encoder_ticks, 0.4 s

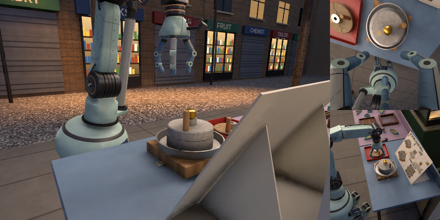R joints 20 -9 101 4 77 111, 345 -108 1086, 0 1 -100, -65 -76 -1, 80, tips 0 -48 146, 42 24 147, -41 24 146. Torso joints 158. Base. Camera 593 -703 1118, -41 88 -24, 90 43 1
2270,1951,3192,2096,2928,3307,80,0,-48,146,42,24,147,-41,24,146,158,0,0,2048

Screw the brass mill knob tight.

done
